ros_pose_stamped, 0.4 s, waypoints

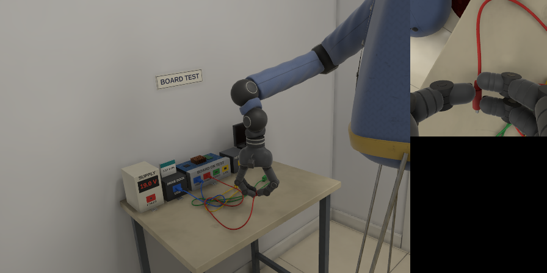R 527 -179 77, 3 3 -100, 97 24 3, 3, tips 0 -15 159, 15 7 161, -15 12 160. Base. Camera 53 648 585, 60 -74 -29, -79 -61 -10
pose: {position: {x: 0.5274, y: -0.1793, z: 0.0773}, orientation: {x: 0.615, y: 0.789, z: 0.020, w: 0.002}}
gripper: {position: 0.0027}
thumb: {thumb_x: 0.0000, thumb_y: -0.0154, thumb_z: 0.1588}
index: {index_x: 0.0152, index_y: 0.0073, index_z: 0.1614}
middle: {middle_x: -0.0152, middle_y: 0.0125, middle_z: 0.1604}
base: {forward: 0.0000, left: 0.0000, turn_left: 0.000}

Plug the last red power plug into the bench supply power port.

pose: {position: {x: 0.6045, y: -0.0827, z: 0.0794}, orientation: {x: 0.485, y: 0.873, z: 0.040, w: 0.012}}
gripper: {position: 0.0000}
thumb: {thumb_x: 0.0000, thumb_y: -0.0058, thumb_z: 0.1533}
index: {index_x: 0.0152, index_y: -0.0017, index_z: 0.1564}
middle: {middle_x: -0.0152, middle_y: 0.0049, middle_z: 0.1565}
base: {forward: 0.0001, left: 0.0000, turn_left: 0.000}
